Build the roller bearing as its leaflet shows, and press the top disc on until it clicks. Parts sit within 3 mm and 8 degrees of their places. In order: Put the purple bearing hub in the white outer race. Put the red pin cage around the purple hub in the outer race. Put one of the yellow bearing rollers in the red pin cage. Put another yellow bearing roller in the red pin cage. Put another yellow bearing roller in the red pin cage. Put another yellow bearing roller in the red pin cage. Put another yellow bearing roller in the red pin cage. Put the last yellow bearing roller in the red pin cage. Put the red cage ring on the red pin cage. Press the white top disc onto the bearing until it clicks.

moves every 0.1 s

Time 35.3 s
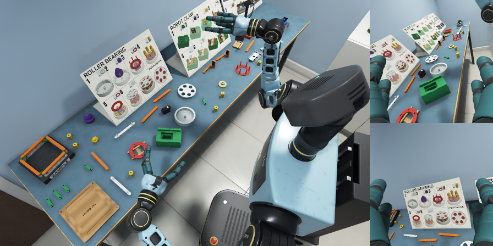C557 R529640456409509540540539583111t519434631i519566631m481566631r481434631e596708419 L483697340529507595589535470112t519566631i519434631m481434631r481566631e520709235

R501499499 L501500499
B502501497
B506503488
B512505477
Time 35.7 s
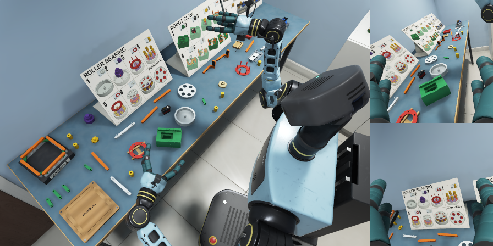C557 R531640458410509542542539582111t519434631i519566631m481566631r481434631e596708419 L482697342531507595588535468112t519566631i519434631m481434631r481566631e518709236

B519508465
B525511454
B530513445
B534514437
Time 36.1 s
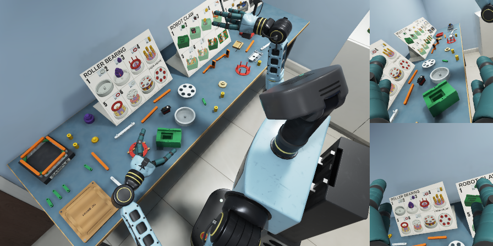C557 R538640463416510553552539576111t519434631i519566631m481566631r481434631e599708417 L475697354543507590583535458112t519566631i519434631m481434631r481566631e497709245

B538514431
B541515426
B542516423
B542517422
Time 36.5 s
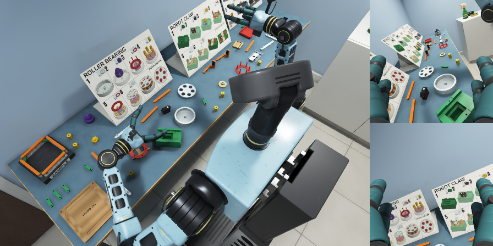C557 R555640472431510572569539561111t519434631i519566631m481566631r481434631e602708413 L468697382564507577570535438112t519566631i519434631m481434631r481566631e466709268

L501499499 B542516424
B541515426
B538515431
B534514437
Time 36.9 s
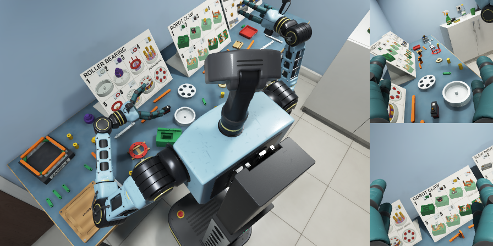C557 R571640476448510585581539544111t519434631i519566631m481566631r481434631e605708408 L467697407579507561555535424112t519566631i519434631m481434631r481566631e439709296

B530512445
B525510454
B519508464
B512506476
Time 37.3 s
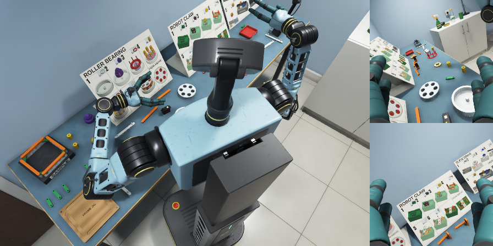C557 R582640477460510591586539533111t519434631i519566631m481566631r481434631e606708404 L469697422586507550545535418112t519566631i519434631m481434631r481566631e426709318

B506503488
hold
hold
hold
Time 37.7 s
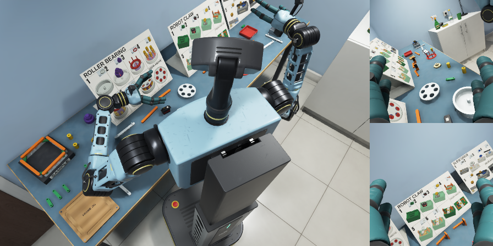C557 R583640476461509592586539533111t519434631i519566631m481566631r481434631e606708404 L470697423587507549544535417112t519566631i519434631m481434631r481566631e425709321

hold
hold
hold
hold
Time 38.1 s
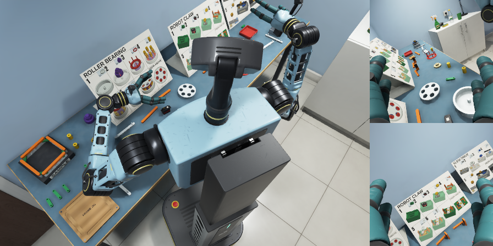C557 R583640477461510592586539533111t519434631i519566631m481566631r481434631e606708404 L469697423587507549544535417112t519566631i519434631m481434631r481566631e425709321

L498500498500499500500t500499500i500501500m500501500r500499500
L487501497500496500500t500488500i500512500m500512500r500488500
L474503496499491501500t500488500i500512500m500512500r500488500
L460505493496486501500t500489500i500511500m500511500r500489500
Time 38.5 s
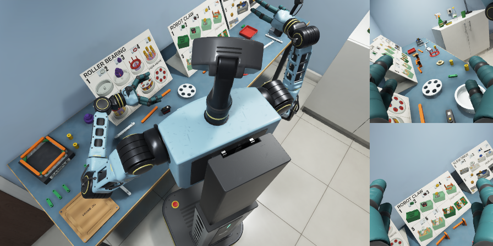C557 R583640477461510592586539533111t519434631i519566631m481566631r481434631e606708404 L464697423583508554549535420095t519555631i519444631m481444631r481556631e424708319

L451506492494481502500t500489500i500511500m500511500r500489500
L449506491492479503500t500489500i500511500m500511500r500489500
L451507491490478503500t500489500i500511500m500511500r500489500
L455506491489478503500t500489500i500511500m500511500r500489500
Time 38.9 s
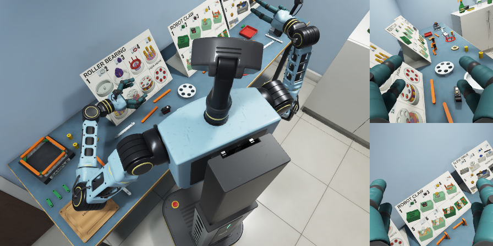C557 R583640476461509592586539533111t519434631i519566631m481566631r481434631e606708404 L448700420568516571566529430069t519542631i519456631m481456631r481544631e422704308

L457507492488478502500t500489500i500511500m500511500r500489500
L460507492487478502500t500496500i500510500m500510500r500490500
L462507492486478502500t500496500i500505500m500505500r500495500
L464508491486479502500t500499499i500501499m500501499r500499499e485466477
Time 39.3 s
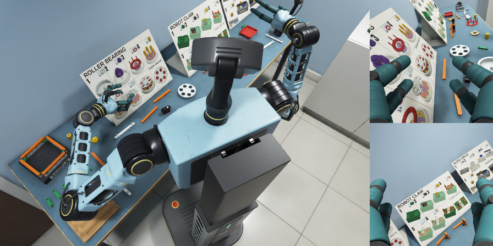C557 R583640476461509592586539533111t519434631i519566631m481566631r481434631e606708404 L435703418551527581579522443053t519535631i519466632m481466632r481534632e418696298

L465508491486479501500t500493499i500507499m500507499r500493499e484464481
L466508491486479501500t500499500i500501500m500501500r500499500
L467508492486479500500t500496499i500508499m500508499r500492499
L468508492486480500500t500502500i500499500m500499500r500501500
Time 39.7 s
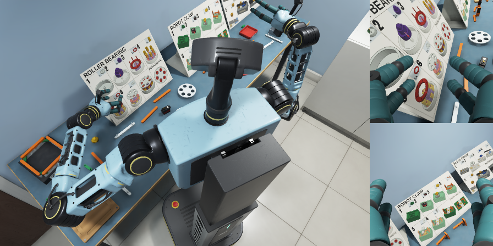C557 R583640476461510592586539533111t519434631i519566631m481566631r481434631e606708404 L422706415529543586592514462043t519530630i519471631m481471631r481529631e413684292

L468509492485480499500
L468509491485480499500
L467510491485480499500
L467511491485479499500
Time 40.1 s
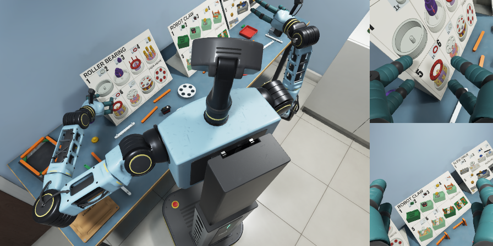C557 R583640476461510592586539533111t519434631i519566631m481566631r481434631e606708404 L411710413511557581598507482048t519532631i519468631m481468631r481532631e411677291

L467511490484479498500
L466511490484479497500
L465512490485480497500
L465513490485480497500e486470515
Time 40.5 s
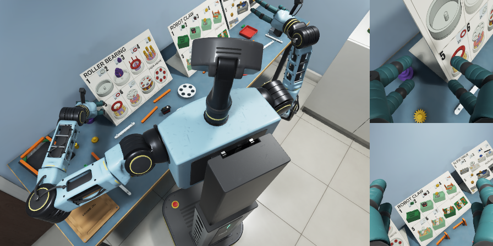C557 R583640476461510592586539533111t519434631i519566631m481566631r481434631e606708404 L401714410497569572600503501048t519532631i519468631m481468631r481532631e408672294

L464514490485480497500e483453519
L465514493486482497500e481417532
L468515499488485497500e485411544
L471515504489487497500
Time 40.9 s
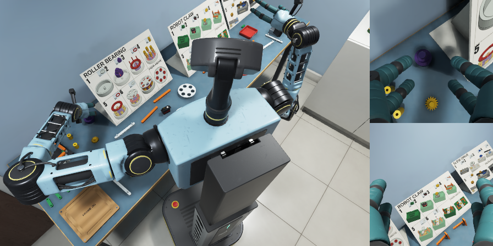C557 R583640476461509592586539533111t519434631i519566631m481566631r481434631e606708404 L387720407486581557597500523048t519532631i519468631m481468631r481532631e402651302

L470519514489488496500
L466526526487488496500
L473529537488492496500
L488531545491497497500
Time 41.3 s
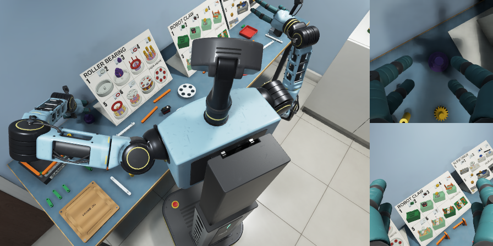C557 R583640476461510592586539532111t519434631i519566631m481566631r481434631e606708404 L377729415484589543594500535048t519532631i519468631m481468631r481532631e401638325

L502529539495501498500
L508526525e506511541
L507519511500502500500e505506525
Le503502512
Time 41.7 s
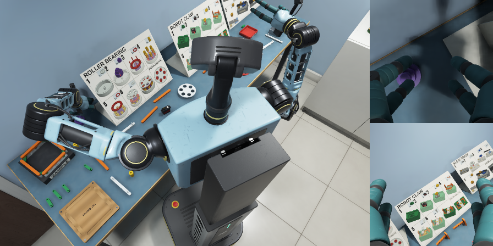C557 R583640477461510592586539532111t519434631i519566631m481566631r481434631e606708404 L379737424486590541594499533048t519532631i519468631m481468631r481532631e402641342

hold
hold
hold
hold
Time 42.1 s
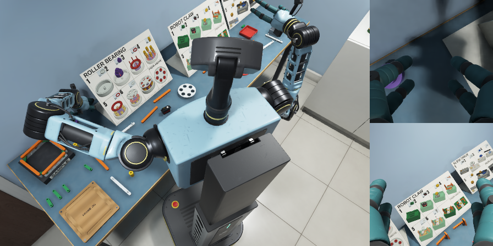C557 R583640476461510592586539533111t519434631i519566631m481566631r481434631e606708404 L378738424486590541595500533048t519532631i519468631m481468631r481532631e403641343

hold
hold
L501499498
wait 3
L498492498500498501500
L494486497501495501500
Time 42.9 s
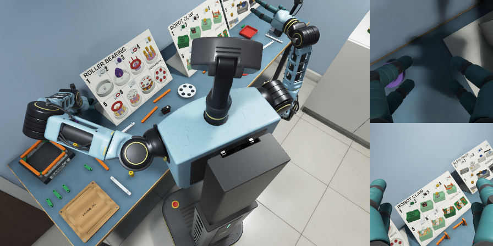C557 R583640476461510592586539533111t519434631i519566631m481566631r481434631e606708404 L378736424485590541594500534048t519532631i519468631m481468631r481532631e403641342

L487484495503490501500
L480488492505485502500
L475493490505481503500
L473496490505480503500
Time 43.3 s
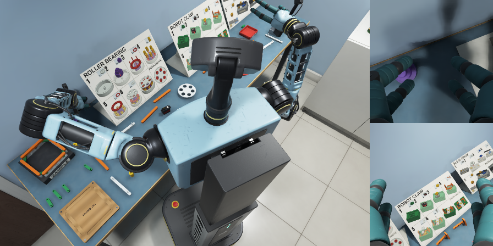C557 R583640476461510592586539533111t519434631i519566631m481566631r481434631e606708404 L371733421476588542587500549048t519532631i519468631m481468631r481532631e403637341

L473499491505479503500e504495509
L473501491505479504500e502500506
L475504491505481504500e500505505
L478507492504483504500e499509504
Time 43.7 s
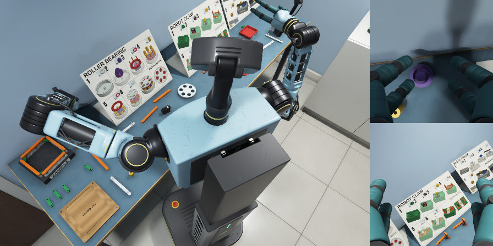C557 R583640476461510592586539533111t519434631i519566631m481566631r481434631e606708404 L362734419464584540574500567048t519532631i519468631m481468631r481532631e404636343

L483509494503487504500e497513501
L488510495503490503500
L493508496502494502500
hold
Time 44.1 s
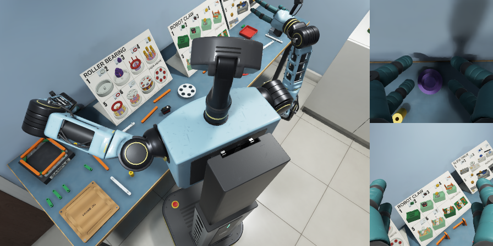C557 R583640476461510592586539533111t519434631i519566631m481566631r481434631e606708404 L358736417458582538567500575048t519532631i519468631m481468631r481532631e403640343

L499501499
hold
hold
hold
L500506499
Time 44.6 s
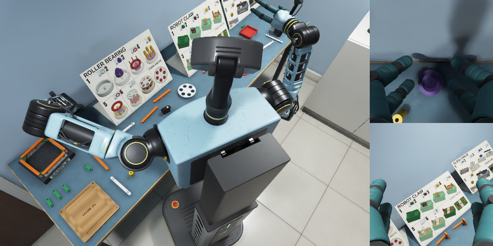C557 R583640476461510592586539533111t519434631i519566631m481566631r481434631e606708404 L358737417457582538566500575048t519532631i519468631m481468631r481532631e403640343

L499511499e505502516
L498512499e507499521
hold
hold
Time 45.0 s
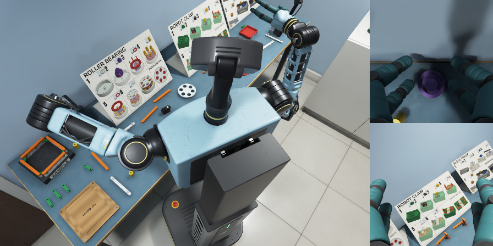C557 R583640477461510592586539532111t519434631i519566631m481566631r481434631e606708404 L357740417457582538566500575048t519532631i519468631m481468631r481532631e405641348

L501500499500500500500
hold
hold
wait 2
R501505499e500505500 L500504499e501505502
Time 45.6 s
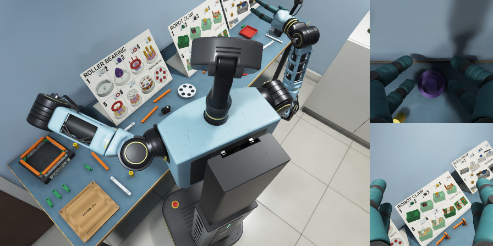C557 R583640476461510592586539533111t519434631i519566631m481566631r481434631e606708404 L357741417457582538566500575048t519532631i519468631m481468631r481532631e405640348

R501511499e500512500 L500511499e501512502
R500517499e500518501 L501517499e501518502
R500517499e501517501 L501517499e501518501
Le500512500
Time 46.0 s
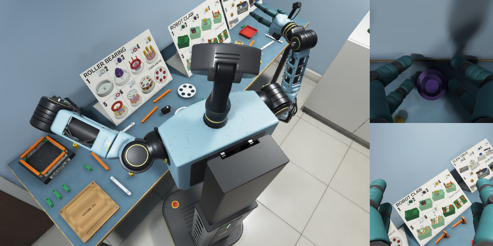C557 R583645477461510592586539533111t519434631i519566631m481566631r481434631e606712404 L357745417457582538566500575048t519532631i519468631m481468631r481532631e405645349

hold
hold
hold
hold
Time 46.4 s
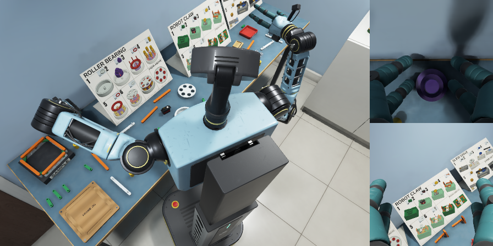C557 R583646476461510592586539533111t519434631i519566631m481566631r481434631e606713404 L357746417457582538566500575048t519532631i519468631m481468631r481532631e405646348

hold
Lm500509501r500491501
Lm500506502r500494502
Lm500506502r500494502
Lm500508501r500492501
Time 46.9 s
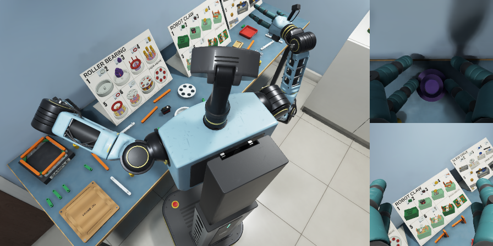C557 R583646476461510592586539533111t519434631i519566631m481566631r481434631e606713404 L357746417457582538566500575048t519532631i519468631m481475633r481525633e405646348

Lm500509500r500491500
Lm500510499r500490499
Lm500511499r500489499
Lr500489498
Lm500511498
hold
R500500499
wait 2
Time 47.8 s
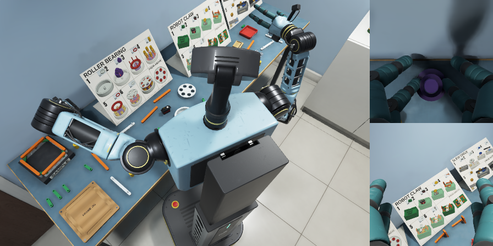C557 R583646476461510592586539533111t519434631i519566631m481566631r481434631e606714403 L357746417457582538566500575048t519532631i519468631m481478634r481522634e405646348

L500489499e498497494
L501475499e497489484
L503457497e497479476
L507445494500502500500
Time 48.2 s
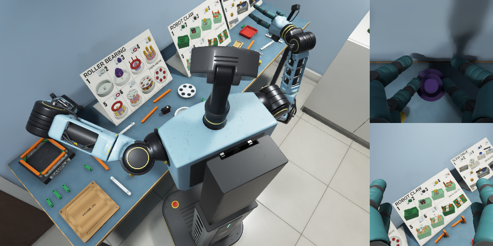C557 R583646477461510592586539533111t519434631i519566631m481566631r481434631e606714404 L357740417457582538566500575048t519532631i519468631m481478634r481522634e404643344

L514439489500504500500
L522442483499506500500
L530454477499508500500
L534469473500509499500e504482454
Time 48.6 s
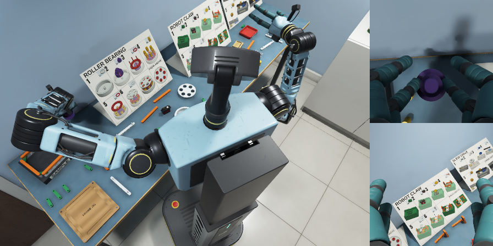C557 R583646476461509592586539533111t519434631i519566631m481566631r481434631e606714403 L365720412459582541571500570048t519532631i519468631m481478634r481522634e405633330

L532483475500509499500e504490462
L527492480500507499500
L518498487
hold
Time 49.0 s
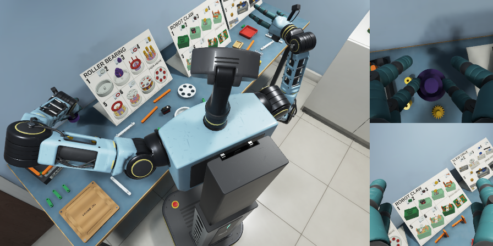C557 R583646476461510592586539533111t519434631i519566631m481566631r481434631e607714404 L373717406463582544576500565048t519532631i519468631m481478634r481522634e406630319

L503500497499501500500
hold
hold
hold
hold
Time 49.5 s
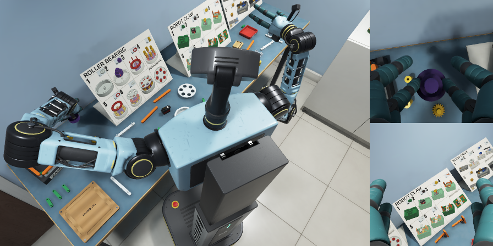C557 R583646476461510592586539533111t519434631i519566631m481566631r481434631e607714404 L373717405463582543577500564048t519532631i519468631m481478634r481522634e406630318

L501500497e498504496
L502501495e495512489
L504502492499501500500e492523480
L506503490499502500500e490534473
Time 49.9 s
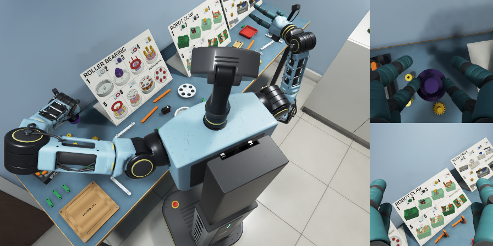C557 R583646477461510592586539533111t519434631i519566631m481566631r481434631e606714404 L374718404464583543577500564048t519532631i519468631m481478634r481522634e405633315

L507503489499503501500e490546467
L509503489500503501500e492559466
L510501489500503501500e496569467
L512500490501502501500e502576470
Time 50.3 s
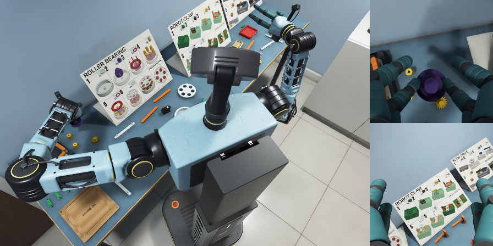C557 R583646476461510592586539533111t519434631i519566631m481566631r481434631e606714403 L377719401464582544579501561048t519532631i519468631m481478634r481522634e402651304

L512497491501501502500e508579477
L513496491e514579485
L513495492501500501500e519577492
L513496492e522570500
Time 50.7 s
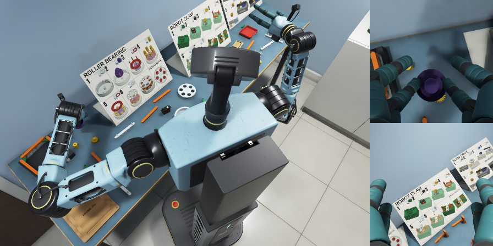C557 R583646476461510592586539533111t519434631i519566631m481566631r481434631e606714404 L381717398464581545580502560048t519532631i519468631m481478634r481522634e406677297

L511497493501499499500e522560505
L510497493e520548508
L508499494500499498500e516535508
Le510521507
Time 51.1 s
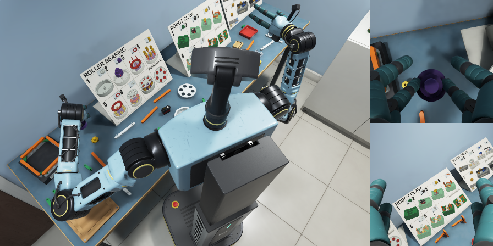C557 R583646476461510592586539533111t519434631i519566631m481566631r481434631e606714404 L384717396465582546579500561048t519532631i519468631m481478634r481522634e413695299

hold
L501499499
hold
hold
L511497506500503500500
